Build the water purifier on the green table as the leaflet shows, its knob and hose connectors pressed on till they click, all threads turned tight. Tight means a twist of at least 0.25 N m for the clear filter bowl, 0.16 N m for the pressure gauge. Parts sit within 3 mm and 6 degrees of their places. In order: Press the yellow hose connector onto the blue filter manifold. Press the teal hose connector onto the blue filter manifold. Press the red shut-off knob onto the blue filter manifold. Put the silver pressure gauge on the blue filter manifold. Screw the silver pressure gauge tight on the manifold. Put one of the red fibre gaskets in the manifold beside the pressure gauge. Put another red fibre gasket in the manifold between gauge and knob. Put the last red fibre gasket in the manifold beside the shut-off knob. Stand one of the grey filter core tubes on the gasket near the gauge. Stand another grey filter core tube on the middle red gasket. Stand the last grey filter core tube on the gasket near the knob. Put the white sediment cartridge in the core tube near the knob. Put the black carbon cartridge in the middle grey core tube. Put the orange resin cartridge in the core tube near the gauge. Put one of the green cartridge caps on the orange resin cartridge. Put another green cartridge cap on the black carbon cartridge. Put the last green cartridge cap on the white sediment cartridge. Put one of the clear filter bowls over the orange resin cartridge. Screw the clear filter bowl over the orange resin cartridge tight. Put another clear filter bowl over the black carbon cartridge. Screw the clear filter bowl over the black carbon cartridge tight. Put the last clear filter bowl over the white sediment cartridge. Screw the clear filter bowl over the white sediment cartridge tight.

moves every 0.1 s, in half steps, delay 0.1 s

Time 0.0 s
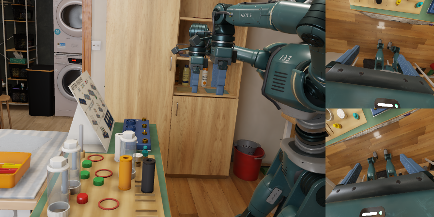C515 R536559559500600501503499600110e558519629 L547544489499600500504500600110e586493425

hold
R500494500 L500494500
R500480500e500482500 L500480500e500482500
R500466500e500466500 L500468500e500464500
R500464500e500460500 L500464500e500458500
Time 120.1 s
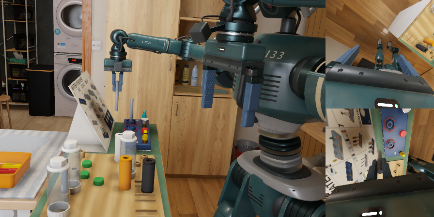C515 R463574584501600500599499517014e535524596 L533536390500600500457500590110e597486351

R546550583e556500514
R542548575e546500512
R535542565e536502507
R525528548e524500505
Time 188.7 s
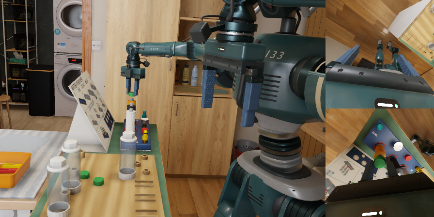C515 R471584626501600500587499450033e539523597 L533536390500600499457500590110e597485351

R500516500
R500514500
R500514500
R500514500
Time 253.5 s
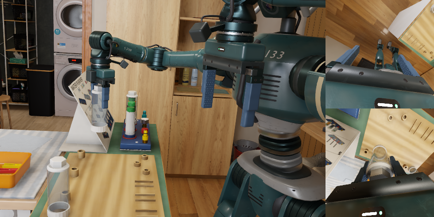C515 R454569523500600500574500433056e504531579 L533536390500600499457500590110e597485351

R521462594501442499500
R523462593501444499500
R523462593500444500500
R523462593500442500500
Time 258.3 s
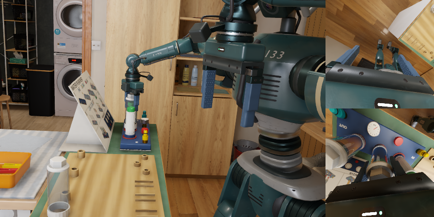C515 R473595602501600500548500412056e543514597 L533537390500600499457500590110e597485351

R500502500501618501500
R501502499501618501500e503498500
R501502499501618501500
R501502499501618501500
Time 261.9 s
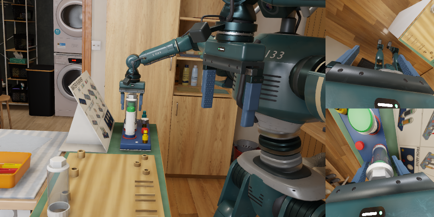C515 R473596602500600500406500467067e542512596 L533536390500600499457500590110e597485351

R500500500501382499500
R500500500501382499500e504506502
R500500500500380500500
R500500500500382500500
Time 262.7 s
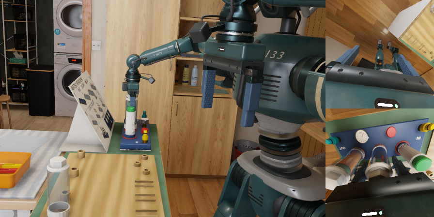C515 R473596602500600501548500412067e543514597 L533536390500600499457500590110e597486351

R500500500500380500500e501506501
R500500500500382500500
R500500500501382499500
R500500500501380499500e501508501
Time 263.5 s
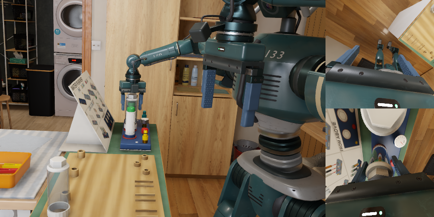C515 R473596602500600500578499563067e543515597 L533536390500600499457500590110e597485351

R500500500500384500486
R500500500500420500500
R500500500500468500500
hold
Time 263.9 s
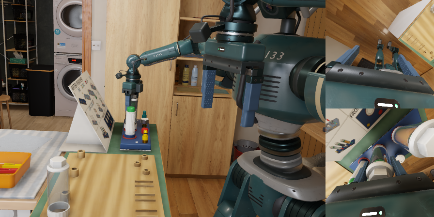C515 R473596602500600500531500595057e544516597 L533536390500600499457500590110e597486351

hold
R500500500500500500496
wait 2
R500500500500548500500e499506501
R499500499500596500500
R500500500500616500500
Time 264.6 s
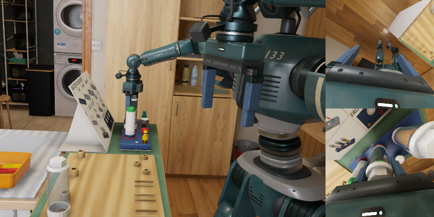C515 R473596602500600500561499579057e544516597 L533536390500600499457501590110e597485351

R500500500500616500500
R500500500500618500500e500502500
R500500500499620501500
R500500500499620501500
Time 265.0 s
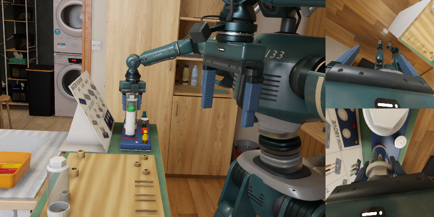C515 R473596602501600500600499505057e543516597 L533536390500600499457500590110e597485351

R500500500500618503500
R500500500500618503500
R500500500500618503500e503498500
R500500500500618503500
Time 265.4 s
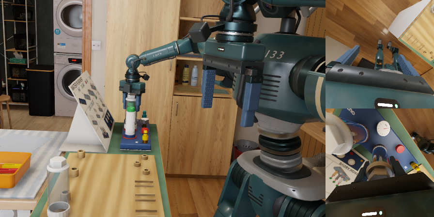C515 R473596602501600500568499427057e542514597 L533536390500600499457500590110e597485351

R500500500500620503500
R501500499501618501500e503496500
R501500499501618501500
R501500499501620501500
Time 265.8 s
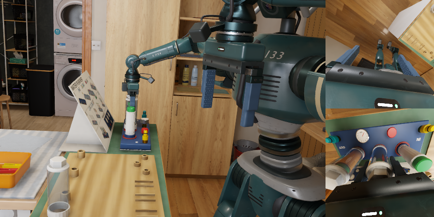C515 R473596602501600500488500401057e542514597 L533536390500600499457501590110e597485351

R501500499501620501500
R501500499501618501500e503498500
R501500499501618501500
R501500499501616501500
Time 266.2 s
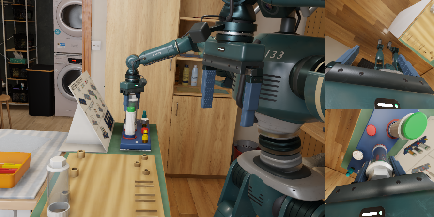C515 R473596602501600499422500437057e542513597 L533536390500600499457501590110e597485351

R501500499503618500500
R500500497503618500500e499494499
R500500497501618501500
R500500497501618501500e500498500
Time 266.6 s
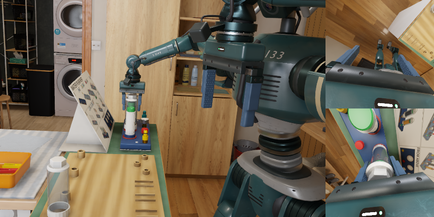C515 R473596602501600500402501519057e542511596 L533536390500600499457500590110e597485351

R500500497501618501500
R500500497501618501500
R499500499500610500510
R499500499500570500500
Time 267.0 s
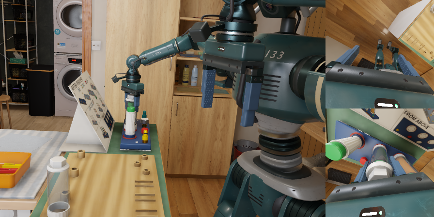C515 R473596602501600500450500587057e541510596 L533536390500600499457500590110e597485351

R500500500503526500500
hold
R500500500500500500500
hold
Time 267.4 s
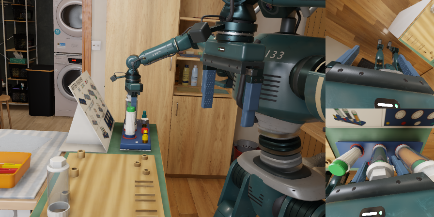C515 R473596602501600501470500595067e541510596 L533536390500600499457500590110e597485351

hold
R500500500500452500500e506510503
R500500500500404500500
R500500500500382500500
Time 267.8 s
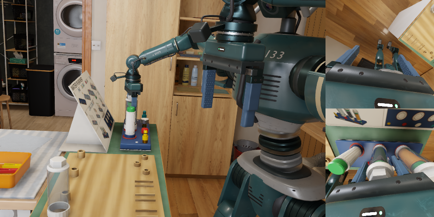C515 R473596602501600500449500586067e541511596 L533536390500600499457500590110e597485351

R500500500500380500500
R500500500500380500500e504506502
R500500500501382499500
R500500500501382499500
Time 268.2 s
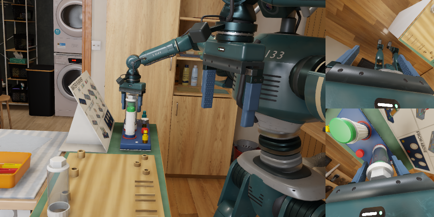C515 R473596602501600500400501505067e542512596 L533536390500600499457500590110e597485351

R500500500500382500500e504506502
R500500500500382500500
R501500501500382500500
R500500500501382499500e504508502
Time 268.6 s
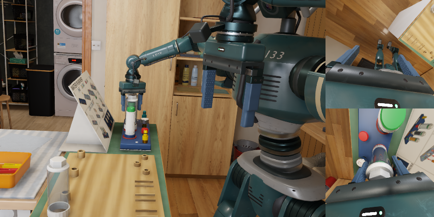C515 R473596602500600500424501435067e542513596 L533536390500600499457500590110e597485351

R500500500500382500500
R500500500500382500500
R501500501500382500500
R500500500501382499500e501506501
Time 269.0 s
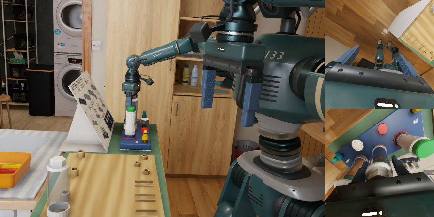C515 R473596602500600500512500401067e543514597 L533536390500600499457500590110e597485351

R499500499501382499500
R499500499500382500500
R501500501500380500500
R501500501501382499500e504508502
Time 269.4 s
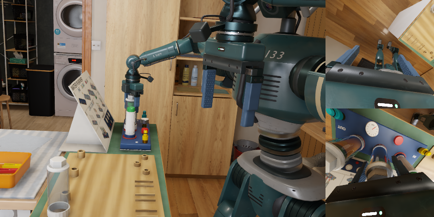C515 R473596602500600500584500445067e543514597 L533536390500600499457500590110e597485351

R500500500501380499500
R499500499499382499500
R500500500499382499500
R500500500501382499500e501508501
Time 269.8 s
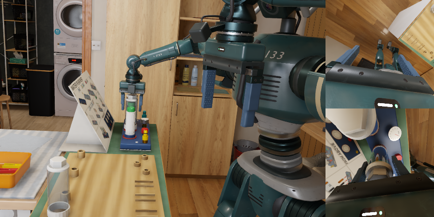C515 R473596602500600500598500518067e543515597 L533536390500600499457500590110e597485351

R500500500501380499500
R500500500500382500500
R500500500500390500487
R500500500500430500500
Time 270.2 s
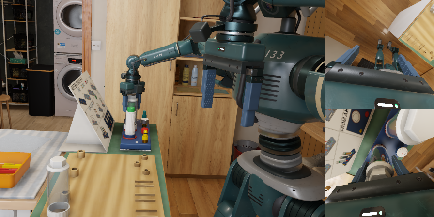C515 R473596602500600500550500587065e544516597 L533536390500600499457500590110e597485351

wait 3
R499500499500500500496
hold
hold
R500500500500548500500e499508501
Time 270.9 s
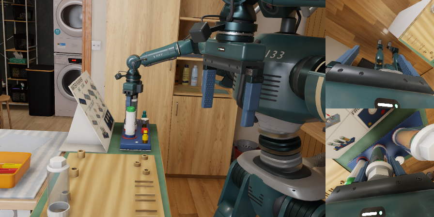C515 R473596602500600500530500595057e544516597 L533536390500600499457500590110e597485351

R500500500500596500500
R500502500500616500500
R500502500500618500500
R500502500499620501500e497500500
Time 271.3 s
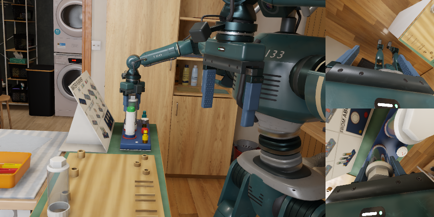C515 R473596602501600501582499557057e543516597 L533536390500600499457500590110e597485351

R500502500499620501500
R500502500499618501500
R500502500500618503500
R500502500500620503500e503498500
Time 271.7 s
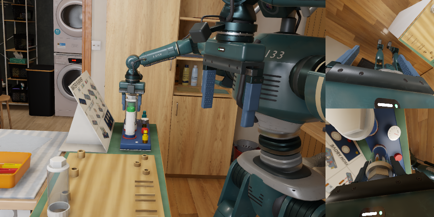C515 R473597602501600500593499463057e542515597 L533536390500600499457500590110e597485351

R500500500500620503500
R500500500500618503500
R501500501500618503500e503496500
R503500500501620501500
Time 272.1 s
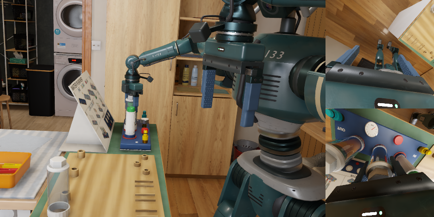C515 R473597602501600500541499409057e542514597 L533536390500600499457500590110e597485351

R501500499501618501500
R501500499501618501500e503498500
R501500499503618503500
R501500499503618503500
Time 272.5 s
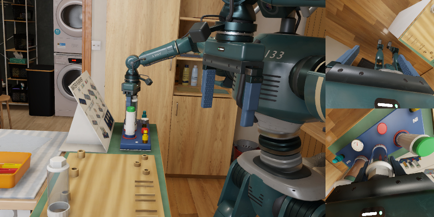C515 R473597602501600499457500410057e542514597 L533536390500600499457500590110e597485351

R501500499501618501500
R501500499501618501500e500498500
R501500499501618501500
R500500497501618501500
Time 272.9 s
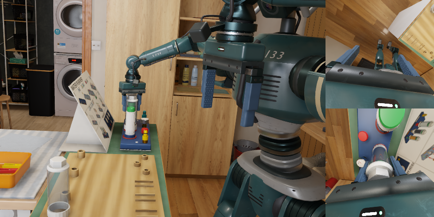C515 R473597602501600500403501475057e542513596 L533536390500600499457500590110e597485351

R500500497501618501500
R500500497501618501500e500498500
R500500497501618501500
R500500497501620501500
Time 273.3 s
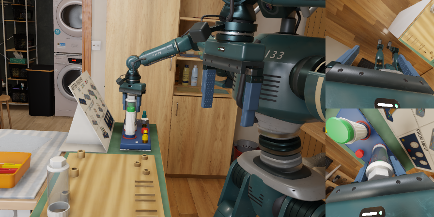C515 R473597602501600500425501566057e541512596 L533536390500600499457501590110e597485351

R499500499501612501510
R499500499501570501500
R499500499501526501500
hold
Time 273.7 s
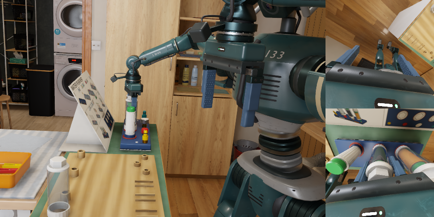C515 R474597602501600500469500595057e541510596 L533536390500600499457500590110e597485351

hold
hold
R500500500500500500500
hold
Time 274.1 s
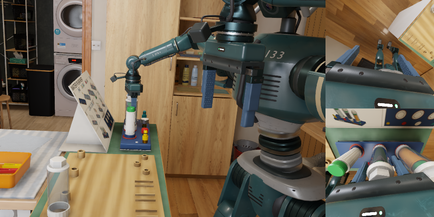C515 R473597602501600500470500595067e541510596 L533536390500600499457500590110e597485351

hold
R500500500500452500500
R500500500500406500500e506510503
R501500501500386500500
R500500500500384500500
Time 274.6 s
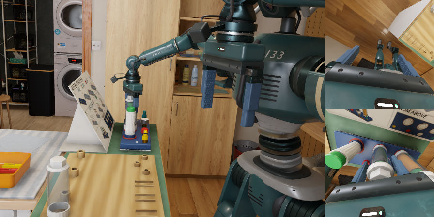C515 R473597601500600500432500573067e541511596 L533536390500600499457500590110e597485351

R501500501501384499500
R500500500501384499500e501508501
R500500500500384500500
R500500500500384500500
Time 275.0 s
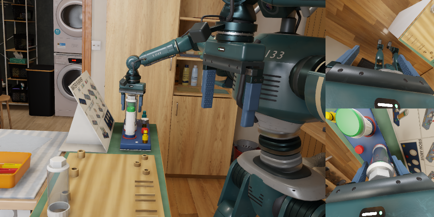C515 R473597602501600500400501496067e542512596 L533537390500600499457500590110e597485351

R500500500500384500500
R500500500500384500500e501506501
R500500500500384500500
R500500500501384499500
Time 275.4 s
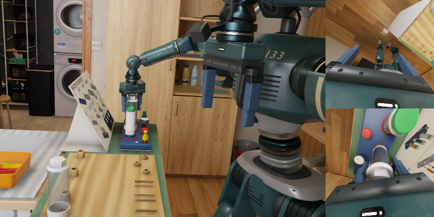C515 R473597602500600500445500416067e542513597 L533536390500600499457500590110e597485351

R500500500501384499500e504508502
R500500500500384500500
R499500501500384500500
R500500500500386500500
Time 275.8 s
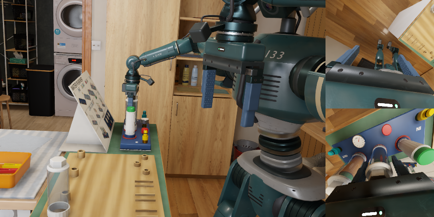C515 R473597602500600500517500401067e542514597 L533536390500600499457500590110e597485351

R499500499500384500500e501508501
R500500500500384500500
R500500500501384499500
R501500501501390499487
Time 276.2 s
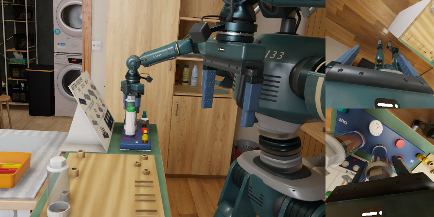C515 R473597602500600500585500448067e543515597 L533536390500600499457500590110e597485351

R500500500500430500500
R500500500500474500500
hold
hold
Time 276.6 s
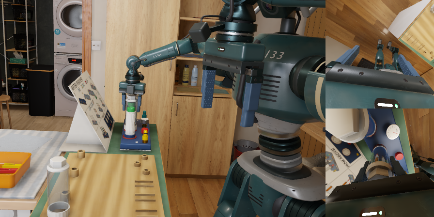C515 R473597602500600501599500487056e543515597 L533536390500600499457500590110e597485351

R500500500500500500497
R500500500500500500497
R500500500500500500497
hold
R500500500500508500500e504508502
R500500500500548500500
R500500500500590500500
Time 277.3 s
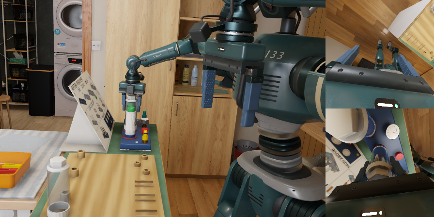C515 R473597602501600501593500464056e543516597 L533536390500600499457500590110e597485351

R500500500499612501500
R500500500499614501500
R501500499500616500500e503500500
R501500499501616501500
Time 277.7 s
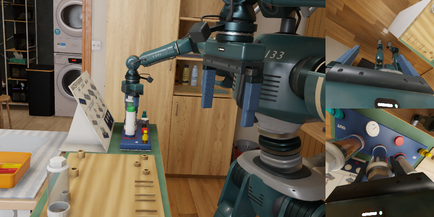C515 R473597602501600500546500411056e542515597 L533536390500600499457500590110e597485351

R501500499501616501500
R501500499500616503500
R501500499500614503500e503496500
R501500499501614501500
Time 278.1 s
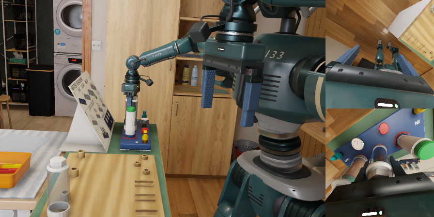C515 R473597602501600500463500407056e542514597 L533536390500600499457500590110e597485351

R501500499500616500500
R501500499500616500500e499494499
R501500499500614500500
R501500499501610501500e503498500
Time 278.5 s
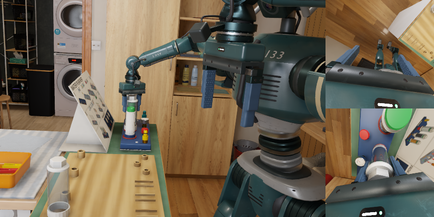C515 R473597602501600500406501466056e541512596 L533536390500600499457500590110e597485351

R500500497501592501500
R500500497500572500507
R500500500499564501505
R501500501499562501500
